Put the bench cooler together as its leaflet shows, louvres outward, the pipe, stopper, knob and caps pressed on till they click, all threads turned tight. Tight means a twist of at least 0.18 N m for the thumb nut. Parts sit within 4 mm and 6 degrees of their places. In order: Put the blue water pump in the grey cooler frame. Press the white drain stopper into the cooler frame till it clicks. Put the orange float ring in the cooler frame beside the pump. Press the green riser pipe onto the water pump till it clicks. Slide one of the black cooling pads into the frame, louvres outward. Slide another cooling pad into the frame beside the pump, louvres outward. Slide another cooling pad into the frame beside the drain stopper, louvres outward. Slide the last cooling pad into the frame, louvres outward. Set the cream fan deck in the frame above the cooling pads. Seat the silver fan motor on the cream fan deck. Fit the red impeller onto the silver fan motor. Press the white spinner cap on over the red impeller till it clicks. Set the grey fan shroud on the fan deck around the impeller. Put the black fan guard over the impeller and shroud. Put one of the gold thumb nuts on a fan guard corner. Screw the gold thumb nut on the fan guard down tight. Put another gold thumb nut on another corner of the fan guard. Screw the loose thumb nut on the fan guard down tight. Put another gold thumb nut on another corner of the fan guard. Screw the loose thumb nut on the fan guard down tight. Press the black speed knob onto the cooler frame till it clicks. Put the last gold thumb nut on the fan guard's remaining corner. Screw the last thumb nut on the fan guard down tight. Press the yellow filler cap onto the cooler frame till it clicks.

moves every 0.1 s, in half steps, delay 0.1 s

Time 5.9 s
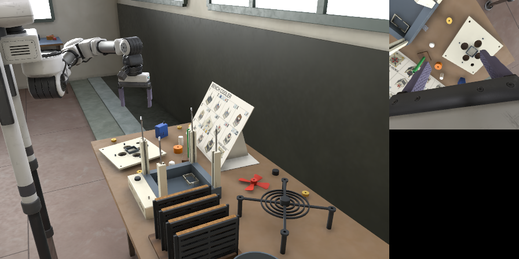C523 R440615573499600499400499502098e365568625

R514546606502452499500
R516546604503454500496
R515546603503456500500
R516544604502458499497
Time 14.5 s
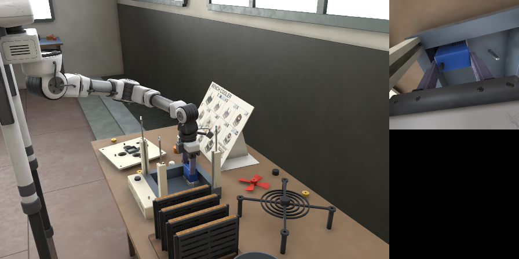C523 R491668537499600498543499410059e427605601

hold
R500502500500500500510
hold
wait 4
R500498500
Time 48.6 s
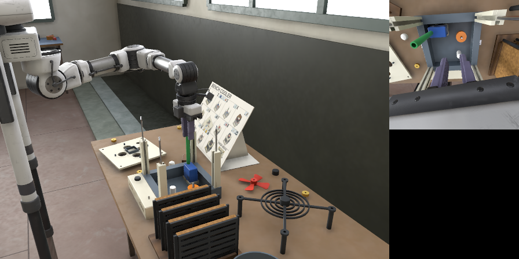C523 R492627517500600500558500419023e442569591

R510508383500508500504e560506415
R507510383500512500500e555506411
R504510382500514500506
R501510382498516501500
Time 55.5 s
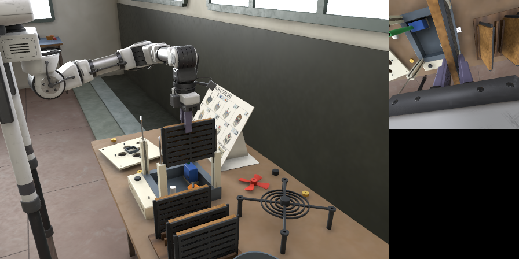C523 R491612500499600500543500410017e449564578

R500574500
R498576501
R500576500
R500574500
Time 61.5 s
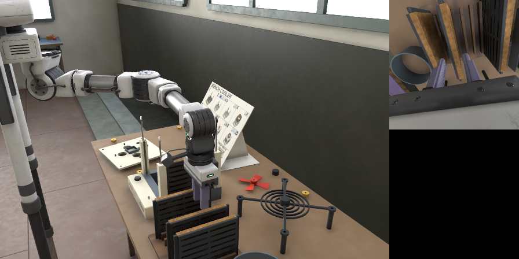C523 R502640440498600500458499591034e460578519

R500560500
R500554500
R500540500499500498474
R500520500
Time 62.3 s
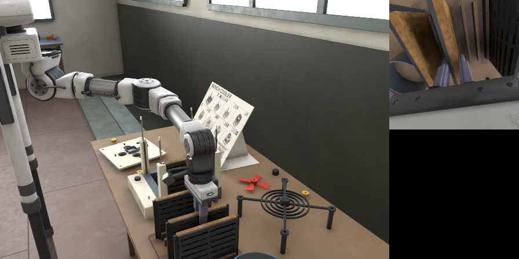C523 R501651440499600500458499591017e460584519

R500498500
R500488500
R500476500
R500464500
R500454500
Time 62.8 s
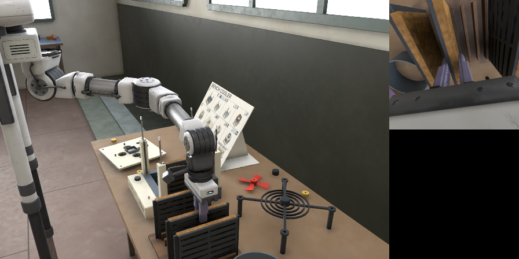C523 R501648440499600500458499591017e460582519

R498442501
R498434504500498500500
R499416511500490500500
R496402521500478500500e503458523
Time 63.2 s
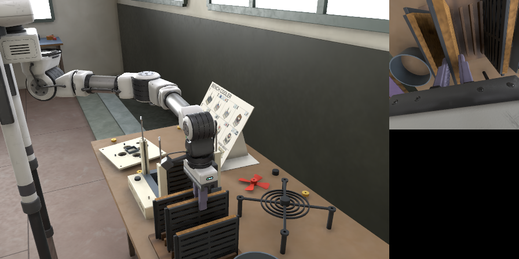C523 R501636440499600500457499590017e461575520

R493396536500464500500
R488402550500454500500
R485414565500444500500
R482424578500440503500
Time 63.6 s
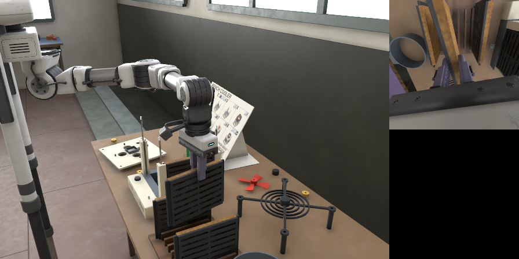C523 R500616448499600500434500575017e461566531

R481440589500436503500
R480452594501434502500
R477464597501434502500
R477472600500434500500
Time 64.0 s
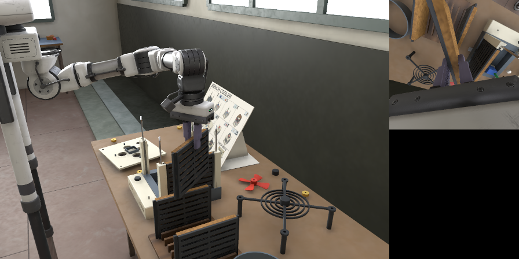C523 R496604466499600500408499539017e459560549

R479478603500434500500
R480478604501434502500
R481480609500436503500
R483480610500442500500
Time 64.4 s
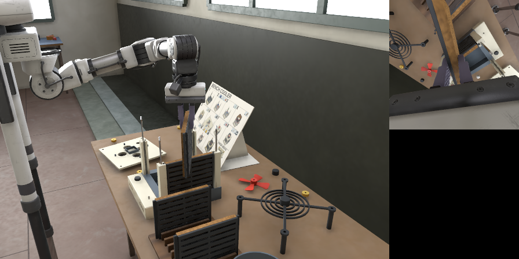C523 R491599487499600500400499493017e452556569

R488482611500450500500e444468590
R493486610501458502500e440466583
R499494612501472502500
R508498611500488500500
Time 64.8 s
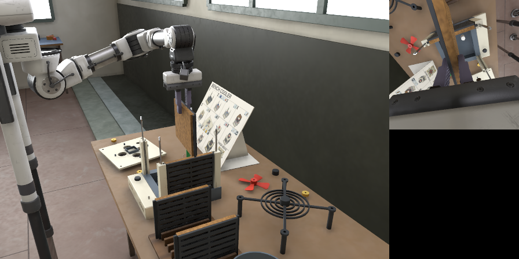C523 R489595510499600500408499460017e441551587

R522502600
R534506585
R549512563
R559516545
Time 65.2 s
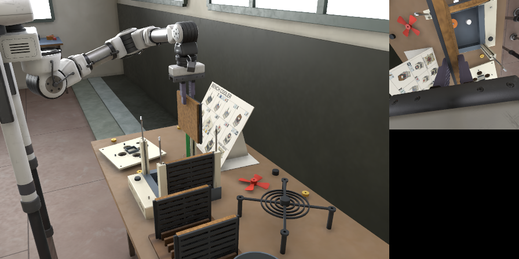C523 R494596529499600499409499458017e435554595

R553520529
R539524520
R520526510
R507524502
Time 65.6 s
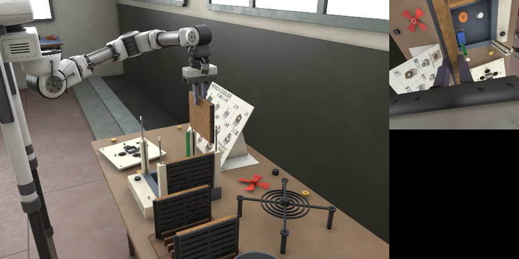C523 R504601535499600500409499458017e437556593

R502516499
hold
hold
hold
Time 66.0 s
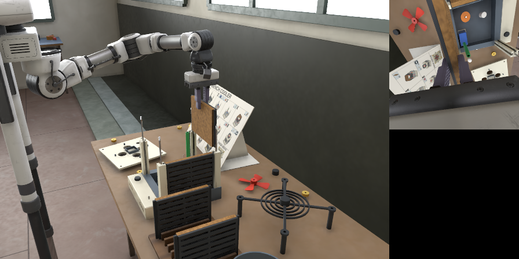C523 R504604535499600500409499458017e437557594

R500504500
R500512500
R498516501
R498514501
R500512500
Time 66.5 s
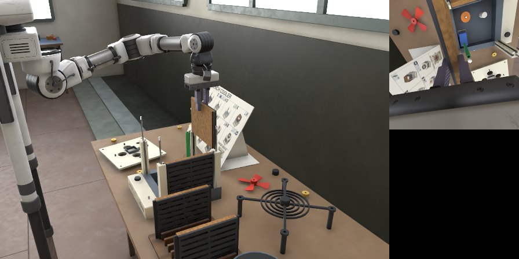C523 R504606535499600500409499458017e437559594

R500510500
R500506500
R500502500
hold
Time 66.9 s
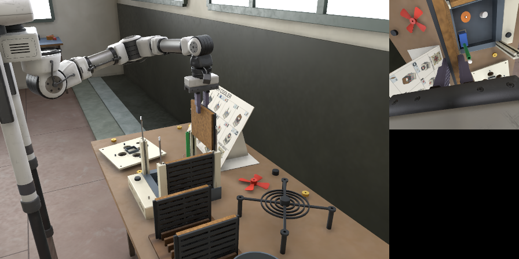C523 R504608535499600500409499458017e437559594

hold
R500510500
R500526500
R500548500
R500562500
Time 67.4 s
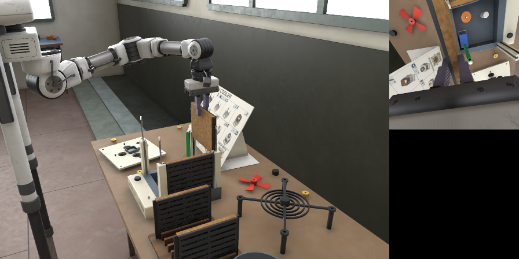C523 R504613535499600500409499458017e437562595

R500572500
R498574501
R498576501
R500574500
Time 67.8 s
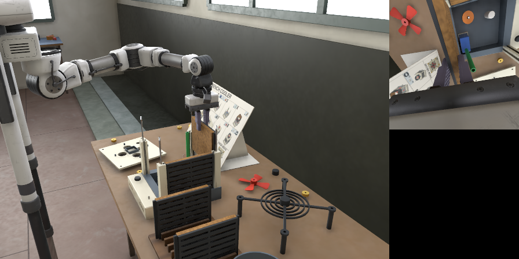C523 R504628535499600500409499458017e438569596

R500566500
R500556500
R500538500
R499524498
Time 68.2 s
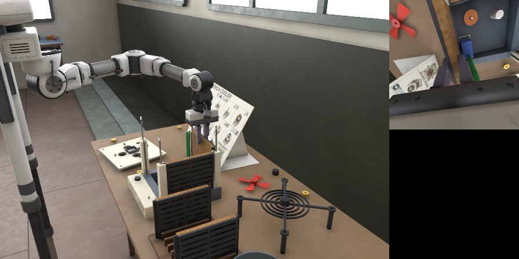C523 R504640535499600499409499458017e438575596

R499510498
hold
hold
R500502500500500500510
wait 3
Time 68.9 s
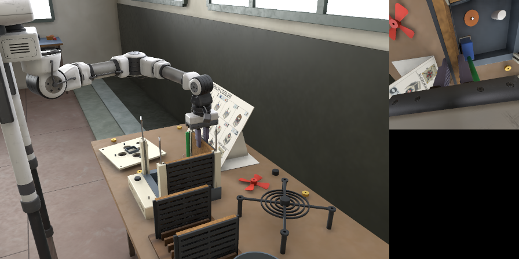C523 R504641535499600499410499457017e438576596

hold
hold
R500492500
R500480500
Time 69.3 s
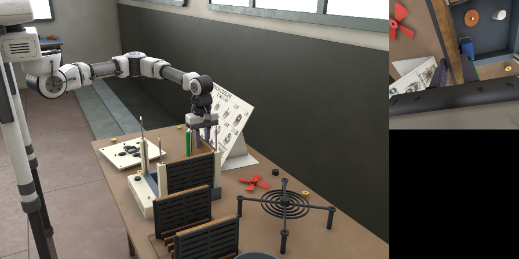C523 R504641535499600499409499457027e438576596

R500468500
R498458497
R495458484
R488464466500498500500e512488486
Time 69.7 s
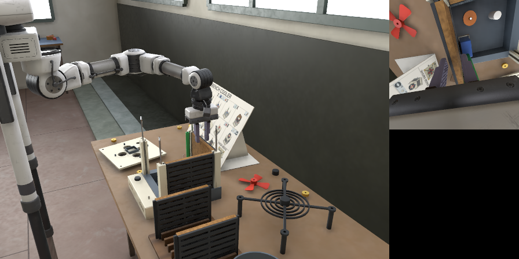C523 R503634534499600499409499458027e438572596

R481474441500490500500
R474478419500480500500
R473480404500468500500
R476484395500458500500
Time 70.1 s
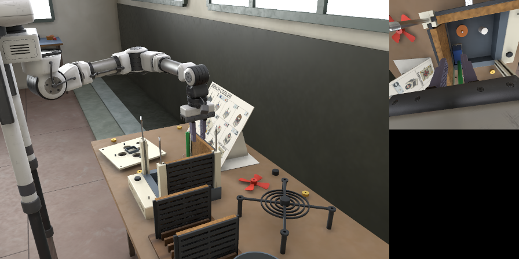C523 R499629519499600500416499446027e443569589

R483492388498452501500
R493498388498446501500
R502504389500442500500
R507508390500438500500
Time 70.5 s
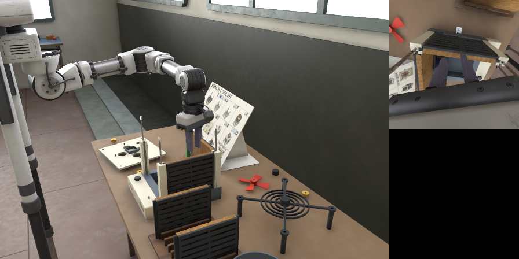C523 R497628496499600500441499419027e452568574

R512510389500438500503
R513510388499436498500
R513508388499436498504
R512506389499438498500
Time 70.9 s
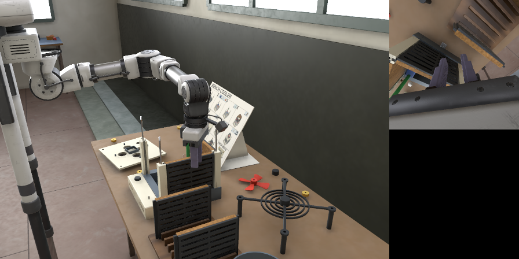C523 R499630473498600500483500401031e459568554

R512506389500440500500
R512506389502444499500
R509504389500448497500
R509504389499454498500
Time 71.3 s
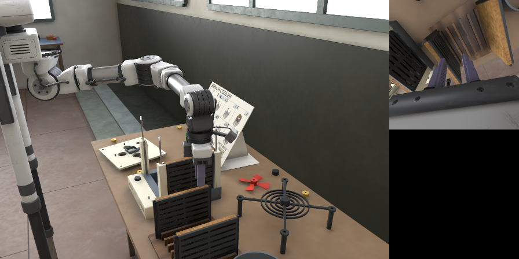C523 R502631450498600501523501403031e461569530

R510506393499464498504
R509510399499474498500
R507512415499484498505
R506516439
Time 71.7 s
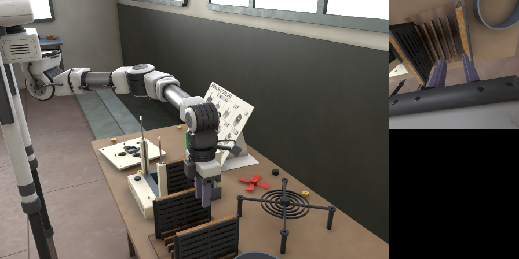C523 R503633430498600500542501409031e457571507

R506518465
R503522485
R502518496
hold
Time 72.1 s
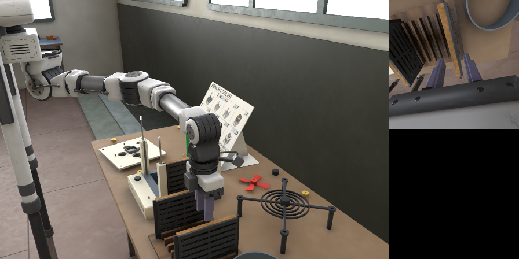C523 R504637425498600500543501410036e455574500

hold
hold
R501514502
R501530502
R501552502
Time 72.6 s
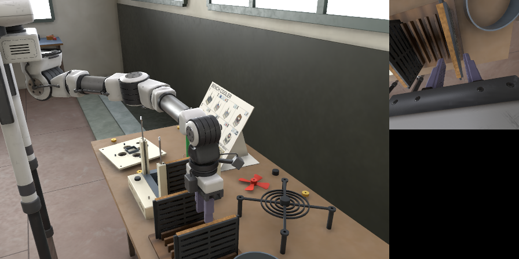C523 R504639425498600500543501410036e455575500

R500562500
R500556500
R500538500502500499472
R500518500
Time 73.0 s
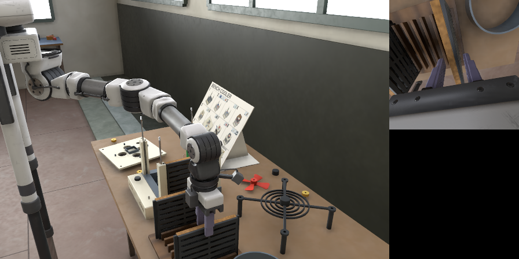C523 R504650426498600500543501410036e454581500

R499506498500500500500
hold
R500500500
hold
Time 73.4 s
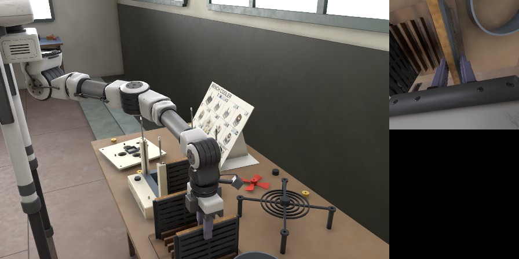C523 R504652425498600500543501410018e454581499

R500498500
R500488500
R500476500
R500462500
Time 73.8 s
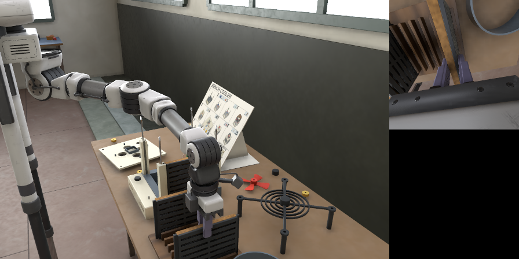C523 R504650425498600500543501410017e455580500

R500452500
R498438504
R495426507
R489410519
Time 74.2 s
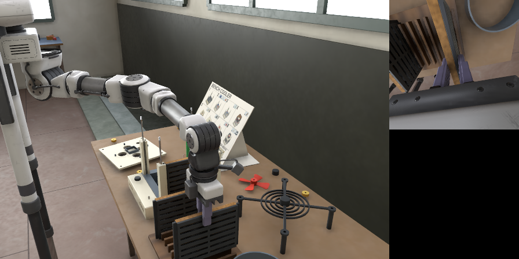C523 R503638426499600500543501410017e455574502

R479402532500504500500
R467408552500514500500
R455420566501526502500e520458596
R445436579501536502500
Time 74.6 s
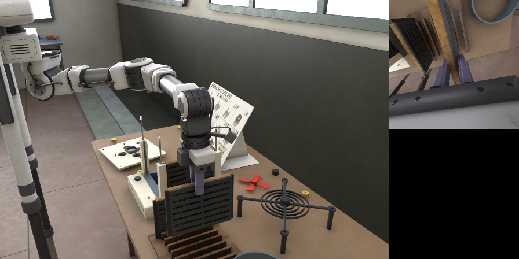C523 R497619435499600500534500406017e459563517

R440448585501544502500
R437462591501552502500
R435466592500556503500
R432472594500558503500
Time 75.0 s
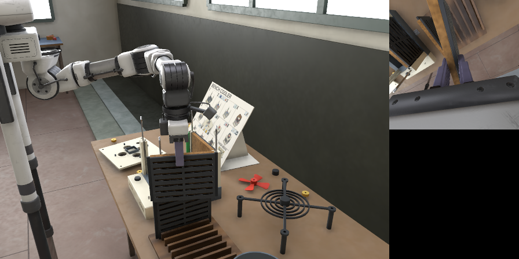C523 R485610453499600500500500400017e460558539

R430474596501562502500
R428478593501564502500
R427482591501564502500e479508596
R427486591501562502500
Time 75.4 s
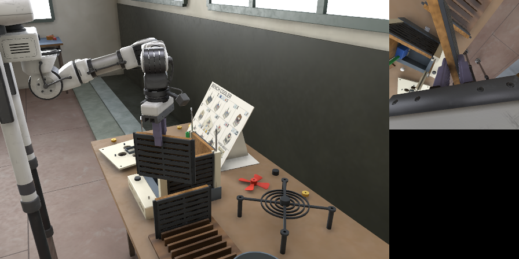C523 R470605472500600500458500409017e456557560

R428488593501562502500
R428488593501560502500e457498595
R429490594500556503500e446486596
R437488595500548503500
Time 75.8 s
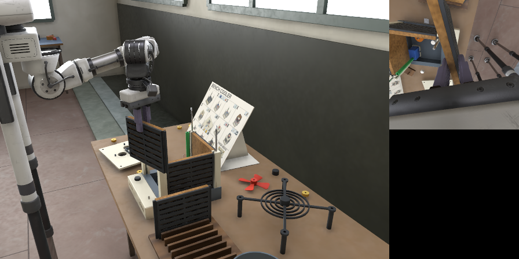C523 R456602491500600500425500434017e447557580

R449488594501542502500e437494588
R471490579501532502500e439486574
R495490562501522502500e449488555
R526492549501514502500
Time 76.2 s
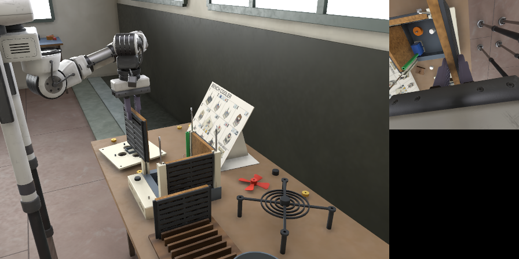C523 R449600507500600500411500454017e435555595

R545494538500510500500e476498524
R548502528e478480515
R539510520e485484510
R523518513e494500505
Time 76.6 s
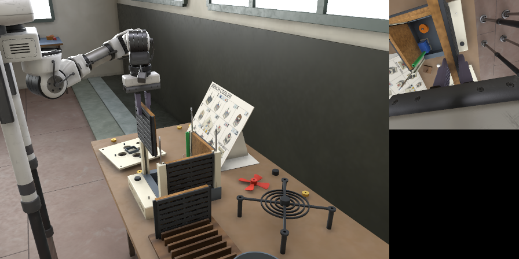C523 R458600514499600500409499458017e431553599

R509520505
R501514502
hold
R499500498
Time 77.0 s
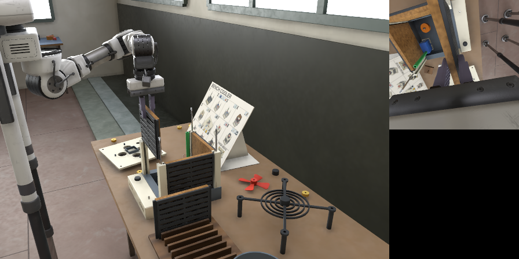C523 R459603514500600500410500457017e431555599

hold
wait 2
R500506500
R500514500
R500516500
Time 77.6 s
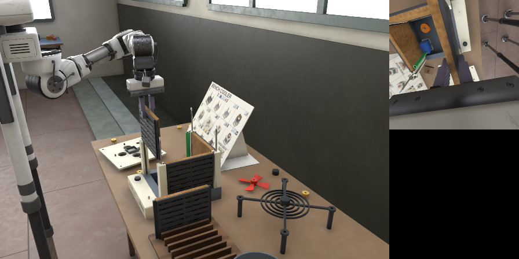C523 R459604514500600500409500457017e431555599

R500512500
R500510500
R500510500
R500508500
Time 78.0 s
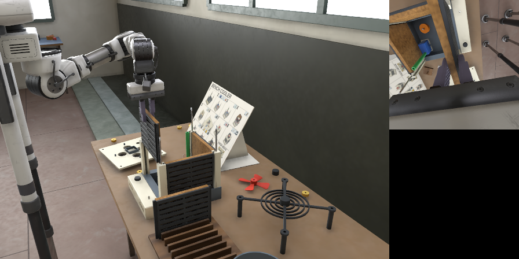C523 R459607514500600500409499457017e431557599

hold
hold
R500498500
R500500500
R500510500
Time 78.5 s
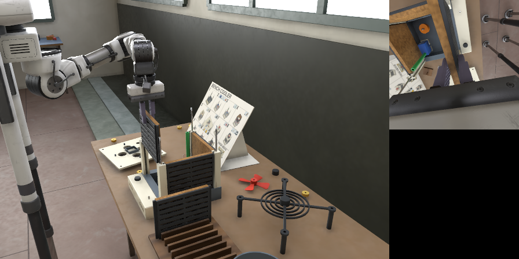C523 R459608514500600500410500457017e431557600

R500526500
R500546500
R500562500
R500572500
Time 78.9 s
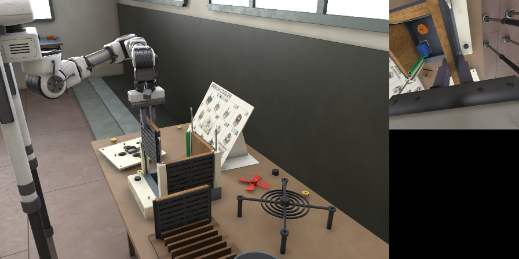C523 R459616514499600500410499457017e432561600

R500574500
R500574500
R500572500
R498566501
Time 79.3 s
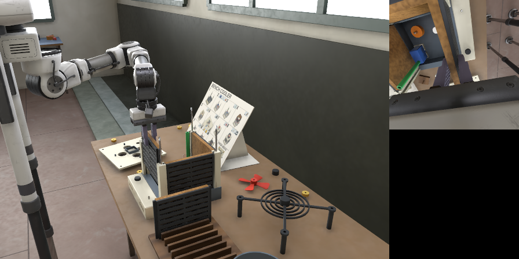C523 R459632514499600500410499457017e433568600

R498556501
R500540500
R500524500
R500510500
